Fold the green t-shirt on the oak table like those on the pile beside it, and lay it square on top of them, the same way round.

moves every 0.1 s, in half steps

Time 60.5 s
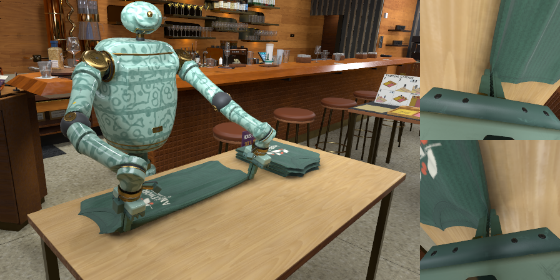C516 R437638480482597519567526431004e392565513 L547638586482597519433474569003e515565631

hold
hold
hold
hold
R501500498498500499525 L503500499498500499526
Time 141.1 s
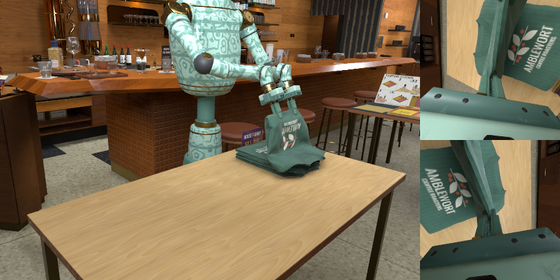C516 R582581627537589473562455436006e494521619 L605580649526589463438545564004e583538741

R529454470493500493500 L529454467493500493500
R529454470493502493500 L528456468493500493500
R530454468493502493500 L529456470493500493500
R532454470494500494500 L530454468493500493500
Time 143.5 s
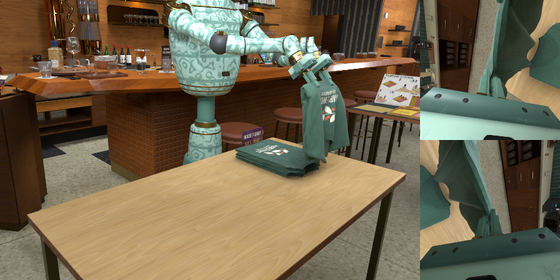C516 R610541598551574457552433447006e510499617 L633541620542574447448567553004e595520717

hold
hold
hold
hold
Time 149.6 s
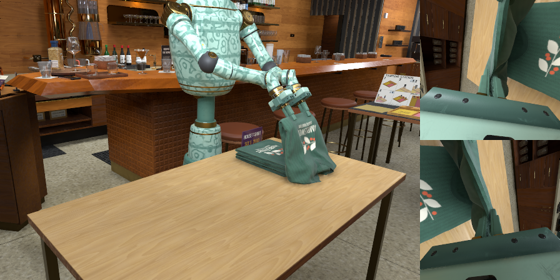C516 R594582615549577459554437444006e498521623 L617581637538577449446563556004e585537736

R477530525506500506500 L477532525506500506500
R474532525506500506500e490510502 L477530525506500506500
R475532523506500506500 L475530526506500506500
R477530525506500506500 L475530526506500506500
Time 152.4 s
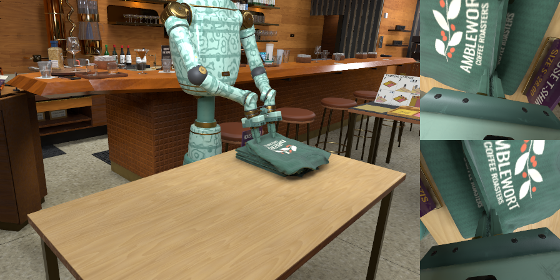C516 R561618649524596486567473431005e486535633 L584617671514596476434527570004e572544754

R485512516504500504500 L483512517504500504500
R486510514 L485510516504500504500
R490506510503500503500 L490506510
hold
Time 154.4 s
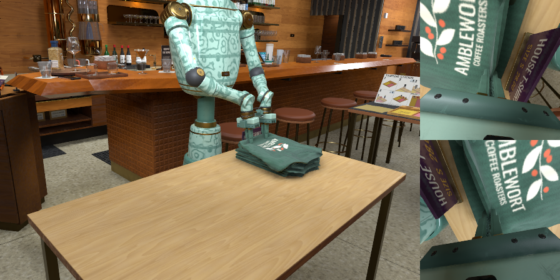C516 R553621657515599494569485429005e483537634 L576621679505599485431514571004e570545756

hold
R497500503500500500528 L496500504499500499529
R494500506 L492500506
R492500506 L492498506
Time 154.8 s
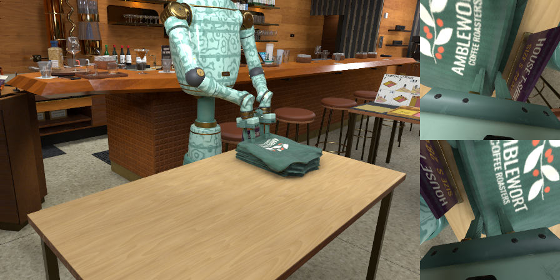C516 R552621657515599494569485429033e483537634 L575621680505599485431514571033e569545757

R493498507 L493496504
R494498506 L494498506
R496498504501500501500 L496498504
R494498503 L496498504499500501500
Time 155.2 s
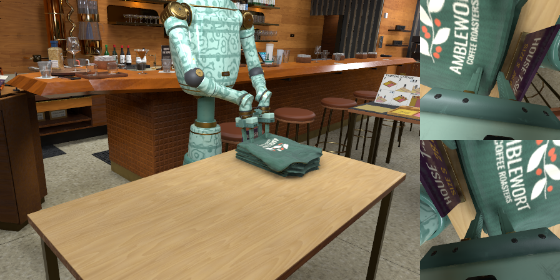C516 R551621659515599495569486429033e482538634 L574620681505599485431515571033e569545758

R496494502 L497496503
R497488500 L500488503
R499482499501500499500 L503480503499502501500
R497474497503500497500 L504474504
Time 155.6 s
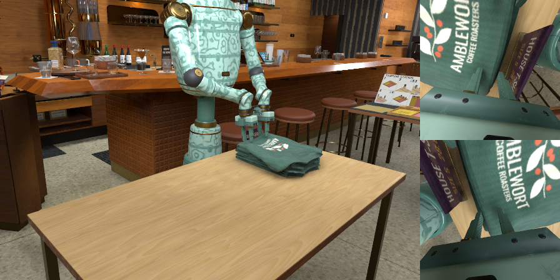C516 R551619659515599495569486429033e481538633 L574618681504599484431515571033e569545760

R497466497 L504466504499500501500
R494462494501500499500 L506462503497500503500
R494462494501498499500e489488473 L509462505497498503500
R496464490501494496500 L509464505497494506500
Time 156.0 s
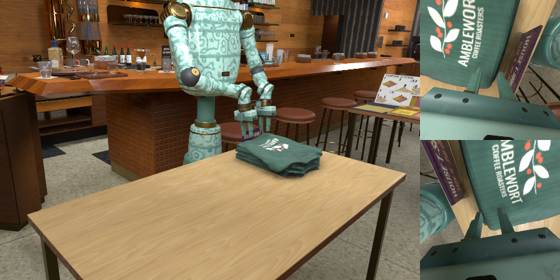C516 R550611658517599497569486429033e478536628 L575611683503598482431515571033e572543763

R497468489501488493500 L510468504496490510500
R497472483501480490500 L516472504496484513500
R498472476501476490500 L521474501495480514500
R499472469500474489500 L530474498493478516500
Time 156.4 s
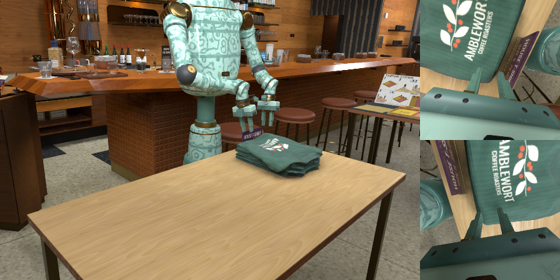C516 R549605654523597500576482438033e474533622 L579604683496598479422511562033e574542766

R502474463500474489500 L537474496493476516500
R505474457500474489500 L542474496492476517500
R506474453501476487500 L547476495492476517500
R507474449501474487500 L549476492493476516500e516492498
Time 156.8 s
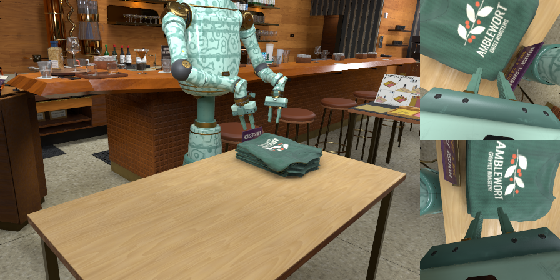C516 R550599645531595505585474454033e469527613 L587599682489595472412503547033e578539768

R507474446500474489500 L551476490493478516500e515492495
R507474446500474489500 L554476490493478516500e520492494
R507476446501474487500 L555476489493476516500e521490492
R509476447501474487500 L553476487492476517500e520490491
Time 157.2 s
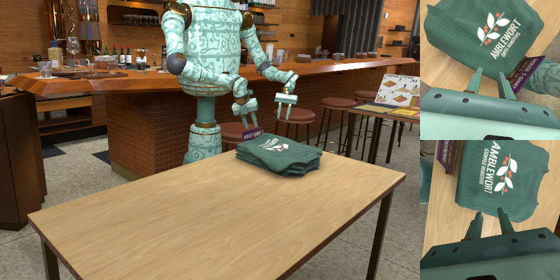C516 R551594634538592512590467471033e465521606 L599594680483592465405494532033e582538766

R510476449500474489500 L551476488492476517500e518490490
R510476454500474489500 L546476489493478516500e517492488
R510476460498474487500 L544478489495478517500
R509476462498476484500 L541478489498478520500
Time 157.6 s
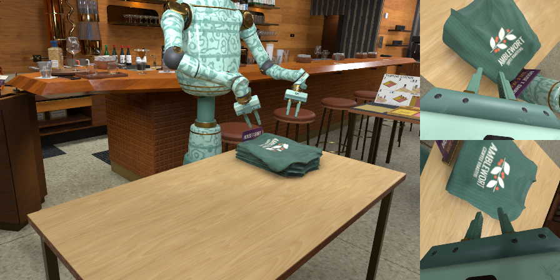C516 R554589624543588519590458488033e463515602 L609589677478588457403483516033e586536764

R510476463495476482500 L538478489501480523500
R512478464493478482500 L538476489501480523500
R512478467494478483500 L535478489499480524500
R512478467495478482500 L535478489499482524500
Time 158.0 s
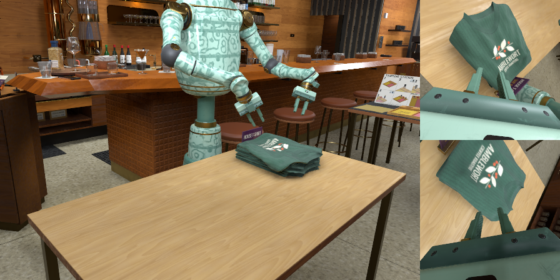C516 R556584616551583524585447504033e461512600 L617584675470583453406466501033e591533759

R512478467495478482500 L534478488501482523500
R511480469494480483500 L534478488502482521500
R511480471494480483500 L532480487500482520500
R512480473494480483500 L532480487499482521500
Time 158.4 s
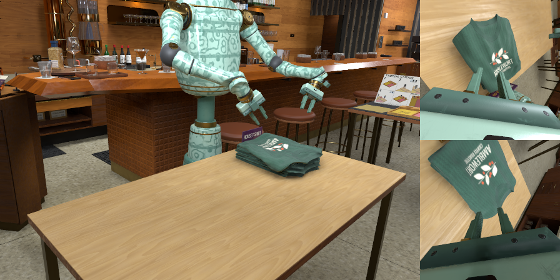C516 R559580609557577529575437519033e460512600 L624580672463578449413451489033e596529753

R514482474494480483500 L531482488499482521500
R512482476495480485500 L531482488500484520500
R511482477495480485500 L529482487500484520500
R511482477495482485500 L528482488502484518500
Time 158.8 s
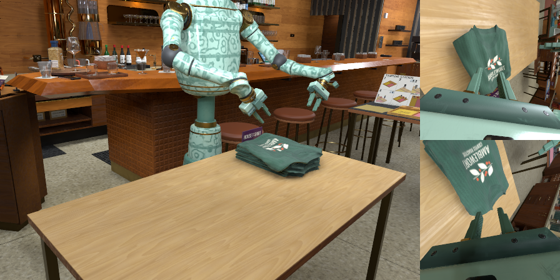C516 R562576604561571535564430531033e461514601 L631576670458571444424438479033e600526746

R511484477494484486500 L527484489502484518500
R512484479494484486500 L525484488500486517500
R512486481495484487500 L525486488500486517500
R512486481495484487500 L525486488499486516500
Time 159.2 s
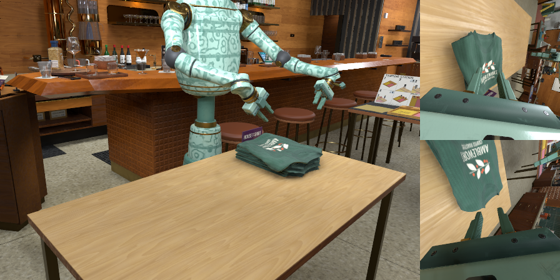C516 R564573599563566540552425541033e465515602 L637573667455566439436429471033e603521740

R511486483497486489500 L522488488500488514500
R504492490498492493500 L513492493500492508500
hold
hold
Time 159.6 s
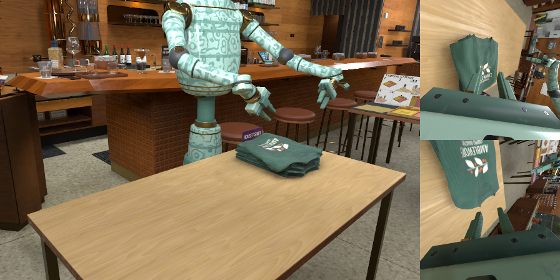C516 R566571596564563544545423546033e468515603 L640571665454562437443425467033e605518735

hold
R500500500
R500506500e500510503 L500506500e500504494
R500514500e500528508 L500514500e500516494
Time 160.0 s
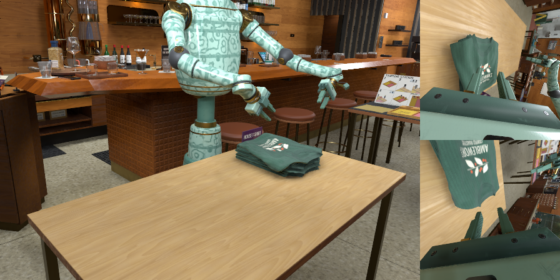C516 R566572596564563543545423546033e468516603 L640572665454562437443425467033e604518735

R499526501e500546511 L500524500e500530497
R501536501e503556511 L499536501e499540499
R501546501e505558513 L499546501e500542494
R500550500e506558514 L500550500e501540490
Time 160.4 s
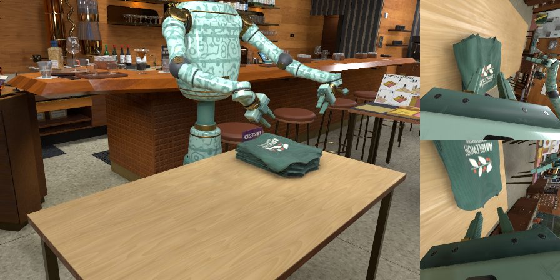C516 R566579596564563543545423546033e469527606 L640579665454562437443425467033e604525734

R499546501e503554508 L500544500500500500500e501540493
R499540501e502550504 L500540500e501542499
R500536500e499546501 L499538501e500546503
R500538500e500548503 L499538501e500546503
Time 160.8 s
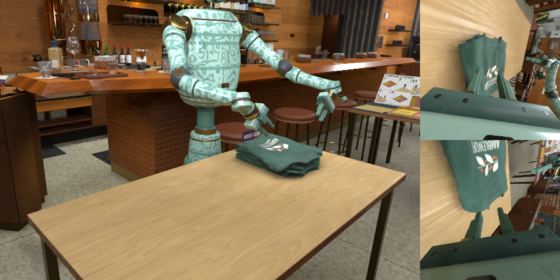C516 R566589596564563543545423545033e469537607 L640589665454562437443425467033e604534734

R500538500e500546503 L500538500e500544503
R499536501e499546501 L500536500e502544504
R500536503e500546500 L500536500e502546504
R499540501e501548501 L500540500e500546503
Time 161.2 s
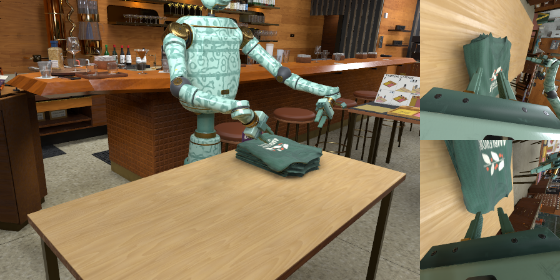C516 R566597596564563543545423545033e469547608 L640597665454562437443425467033e604544734

R500540500e501548501 L500540500e502546504
R500540500e501548501 L500540500e502546504
R501538501e500546500 L500538503e502548504
R499538501e500546500 L499538501e502548504
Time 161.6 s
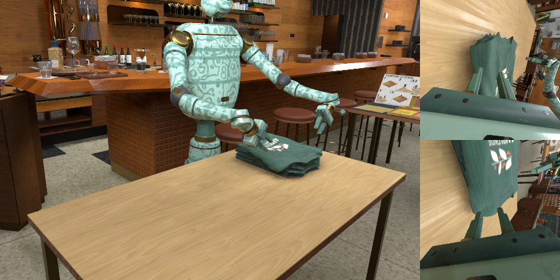C516 R566606596564563543545423545033e469557608 L640606665454562437443425467033e604554735

R499538501e500546500 L499538501e502546504
R499538501e500546500 L499538501e502546504
R500538500e500546497 L500536500e502546504
R500540500e501546499 L500538500e503546506
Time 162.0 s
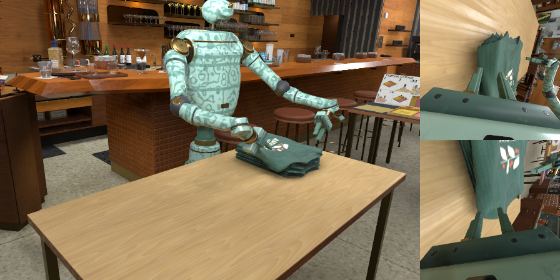C516 R566614596564563543545423545033e469567608 L640614665454563437443425467033e604564736

R500538500e500548500 L500538500e503546506
R499536501e500548500 L499538501e503546506
R499532501e497546497 L499532501e504546510
R500524500e496542493 L500524500e505544515
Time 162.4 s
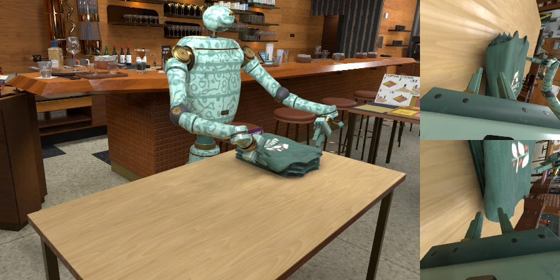C516 R566622596564563543545423545033e468577608 L640622665454563437443425467033e605574738

R500512500e497528497 L500512500e504528510
Re500512500 Le502508504
R499498501
L499500501
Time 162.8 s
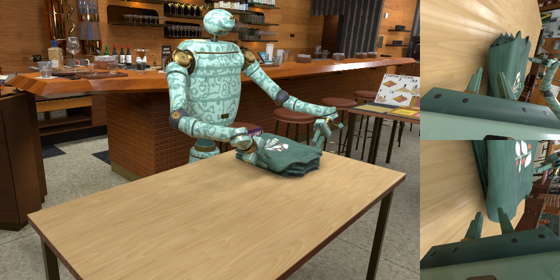C516 R566624596564563543545423546033e468581608 L640623665454563437443425467033e606577739

hold
hold
R503500500503502497530 L500500497500496503530
R504498498506506497500 L500500494499492507500
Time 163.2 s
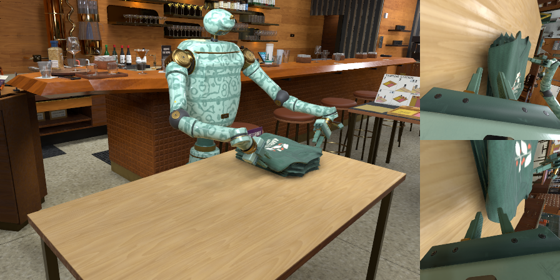C516 R566624596565562543545422545033e468581608 L640623665454562436444424467033e606577739

R507500498507508496500 L500500492497488511500
R508500500508510494500 L500500489497486514500
R510498498510512493500 L500500486498484517500
R511496497511514491500 L501500484498482517500
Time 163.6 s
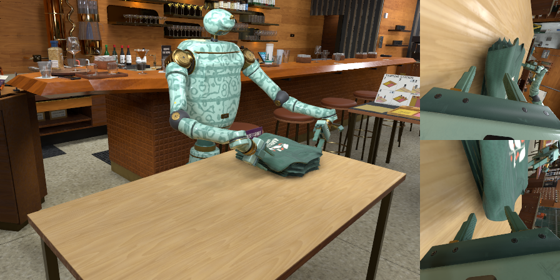C516 R567624596570558542545419538063e468583610 L640624663455557432453420463062e605578738

R511498497511514491500 L501500484498482517500
R511500497513514493500 L503500486498480517500
R511498497511514494500 L503500486496482516500
R508500500508512494500 L501500487497484514500
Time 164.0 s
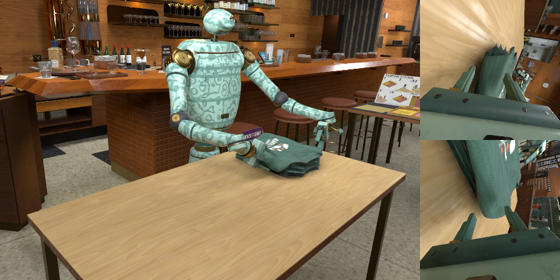C516 R570623595578550539543413524063e468585612 L641624659458549424471413460063e603579737

R507498498506510494500 L501500490497488511500
R506498497506508494500 L500500492497490509500
L501498496499494504500
hold
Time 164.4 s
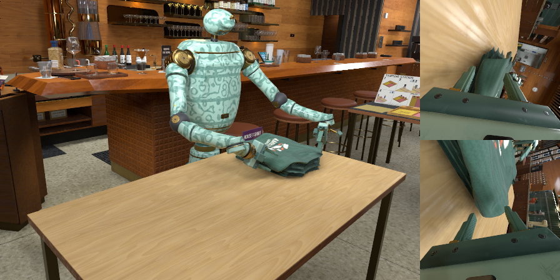C516 R571623595581545537541411519063e468586614 L641624657461546420480411459063e602580737

hold
L499500501
E502499
E517492
E545477
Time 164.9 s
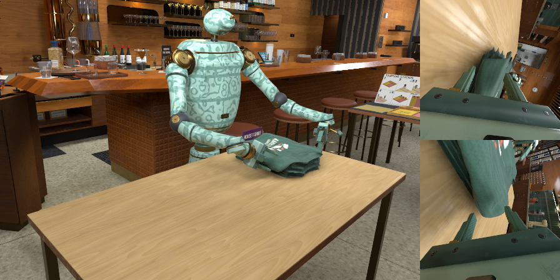C516 R571623595581545537541411519063e468586614 L641624658461546420480411459063e602580737

E580460
E611444
E632434
E638431
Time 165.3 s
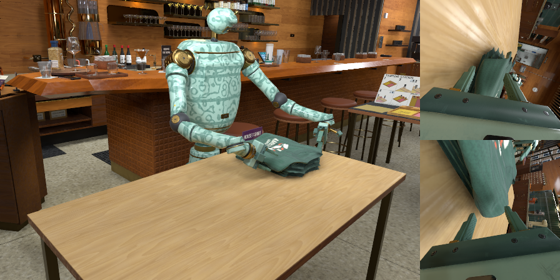C516 R571623595581545537541411519063e468586614 L641624658461546420480411459063e602580737

E628435
E604447
E569465
hold
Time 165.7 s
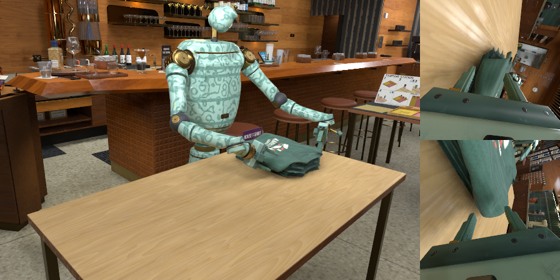C516 R571623595581545537541411519063e468586614 L641624658461546420480411459063e602580737

hold
hold
hold
hold
hold
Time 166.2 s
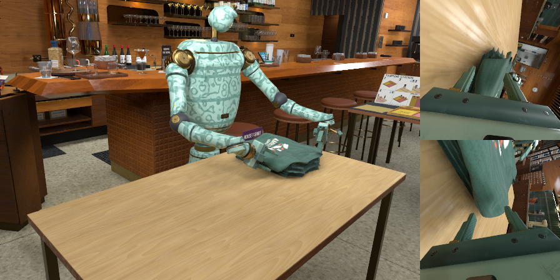C516 R571623595581545537541411519063e468586614 L641624658461546420480411459063e602580737

R496496499500502500483 L499490504497500492483
R494492499500506500500 L499478508494500483500
R490488499500508500500 L496472512493500479500
R490488499500506500500 L494472511493502479500
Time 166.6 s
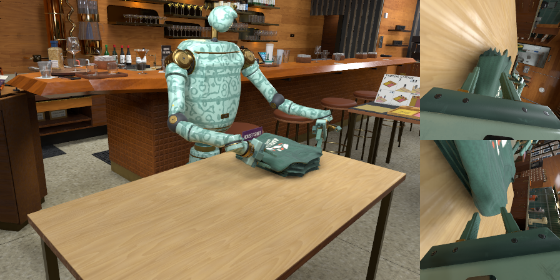C516 R570622594583545533542411517046e465587614 L641619659466547419469413462046e600583743

R490490497502506500500 L497474510493502479500
R490492497502506498500 L499474508491500478500
R490490497500508498500 L499474510491500477500
R488488496498508500500 L497474510491502477500
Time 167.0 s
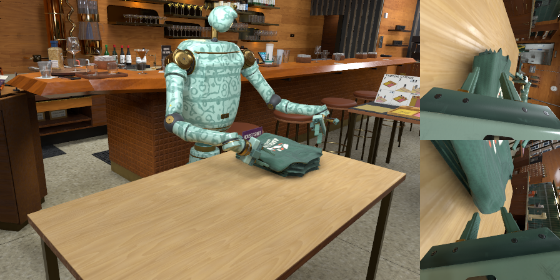C516 R568620593584545529543411515046e461587615 L640614661474548416454417467046e597585750

R488488496500508500500 L497474508493502477500
R490490497500508500500 L497474506493500477500
R490490497500508500500 L497476508492500475500
R488488496500508498500 L497478508492502475500
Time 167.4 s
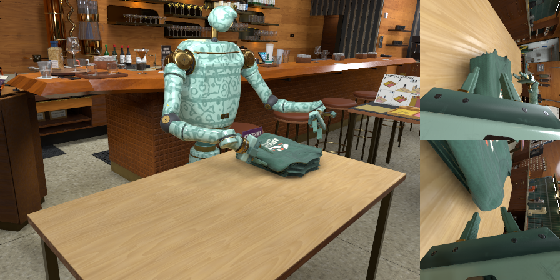C516 R566617592586545524543411512046e457587615 L640609663482547414440425472046e594587755

R488486496500508498500 L497478506492502475500
R488488496500508500500 L497480504494502475500
R491488495500508500500 L495482505498502473500
R490488497500508500500 L495482505500504474500
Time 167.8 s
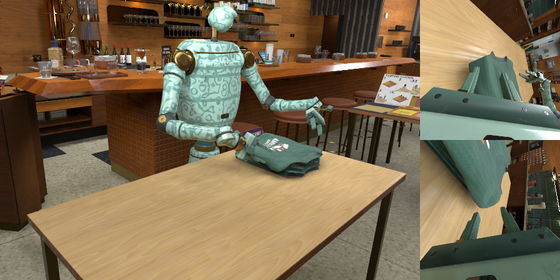C516 R564615591587545519544411509046e453587615 L639605664489547412426438476046e591589759

R488486496500508498500 L497482506502504474500
R488486496500508498500 L497482504502502472500e489506506
R489486494500510500500 L495482503502502472500e485508506
R488488496500510500500 L493482503502504472500
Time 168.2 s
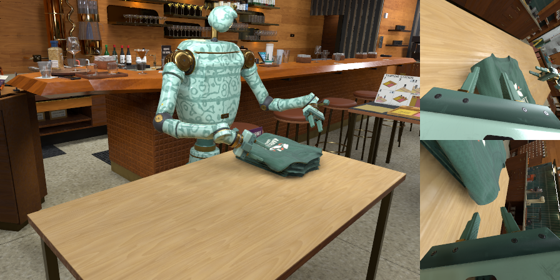C516 R561612590589544513544410506046e449587616 L638601664497550413414455477046e589590761

R488486496500508500500 L495484503502504472500
R488486496500508500500 L496484501502504472500
R489486494500510498500 L496484501502504470500
R489486494500510498500 L496486501502502470500
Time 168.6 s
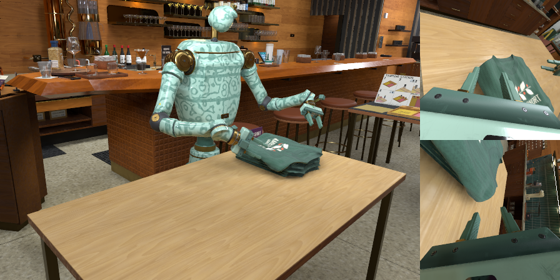C516 R559609589590544507544410503046e445586616 L637598665506551414406475479046e587590763

R489486494500510500500 L496486501502502472500
R491486495500512500500 L496484499502504472500
R491486495500514500500 L496486499502504470500
R489486494500514500500 L494486501502504470500
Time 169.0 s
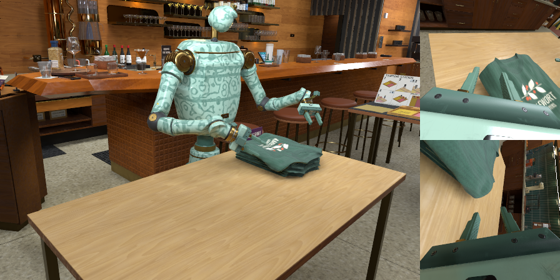C516 R557607588590544499544410499046e442586618 L636595665515550415402496481046e584591764

R489486494500514500500 L494486501502504470500e480512499
R489484494500514498500 L496488499500502472500
R491484495500514498500 L496490497500502472500
R490484497500514500500 L496488497502504470500
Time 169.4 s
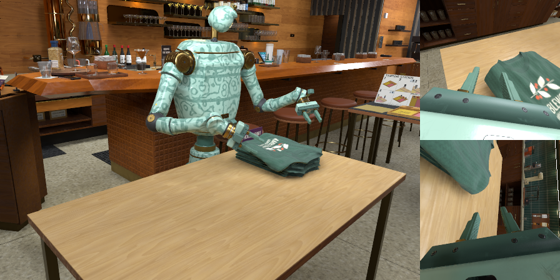C516 R554603587589543489543410494046e440588621 L635592664523546415403517483046e580594764

R488484496500514500500 L496490499504504470500
R489484494500514500500 L496492499506504473500
R489484494498512500500 L496492499508504473500
R491486495498512500500 L496492497512504473500
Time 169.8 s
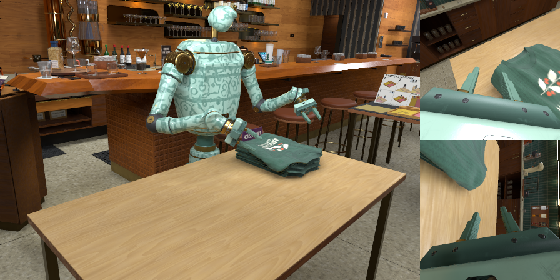C516 R552600585588543480542410491046e439590624 L635591664530545416408538487046e579594764

R491486495500514498500 L496494497514504476500
R491486495500514498500 L494494497516504476500
R491484495500514500500 L494494499516502476500e497502492
R489484494500514500500 L494492499514502476500
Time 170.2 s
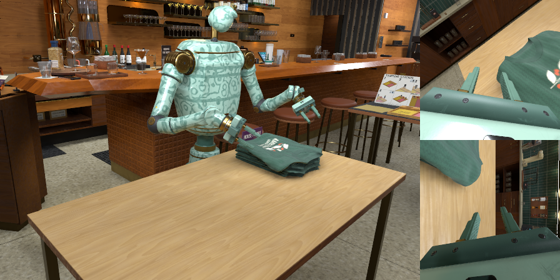C516 R550597584586543472541410486046e440592629 L634589664537548421417555494046e579594763

R491484493500512500500 L496494497514504476500
R491486493500512500500 L496494497514504476500
R493486493500512498500 L495494495514504476500
R491486493500514498500 L495494495513504478500
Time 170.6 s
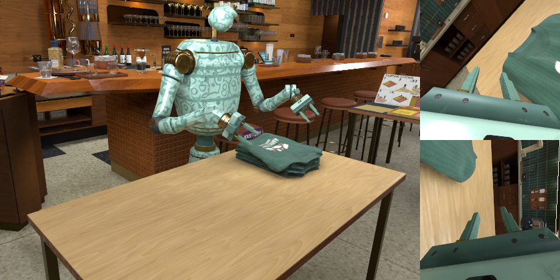C516 R548594582583543464539409482046e441594632 L633588663543549424428569503046e579594762

R491486493500516500500 L495494495513504478500
R491486493498518500500 L495494495513504478500e497504490
R491486493498518500500 L495496495513502478500
R491486493500518500500 L495496495513502478500
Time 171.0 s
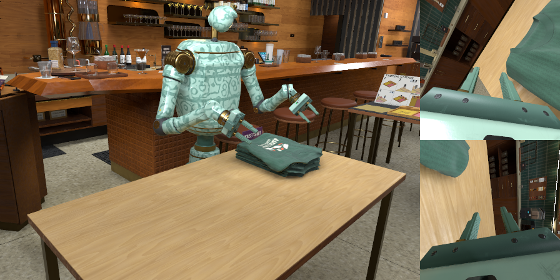C516 R546591581578542453536409478046e445597637 L632587662550548428440579512046e579595760

R491486493500518500500 L495494495513504478500
R491486493500518500500 L495496495511504477500
R493488493500518500500 L495496495511504479500
R493488493500518500500 L495496495511504479500
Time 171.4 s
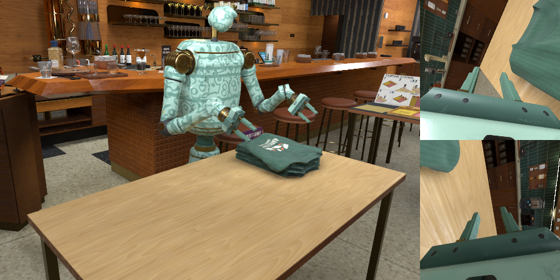C516 R544589579571542444533409473046e450600642 L631587661556546431454586521046e580595760

R491488493500518500500 L495496495511502479500
R491488493500516500500 L495498493511502481500
R491488493500516500500 L495498493511502481500
R493490493500514500500 L497498495511502481500
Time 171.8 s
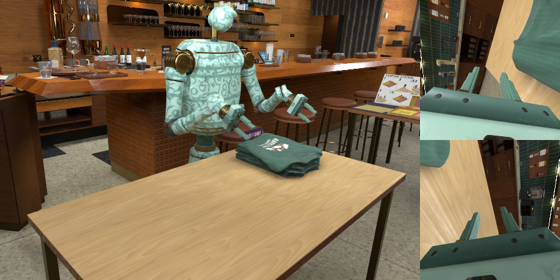C516 R542587577564543436529410469046e456601647 L630586659561543433468590529046e580595759

R497492495500510500500 L496498497508502489500
R498496500
hold
hold
hold
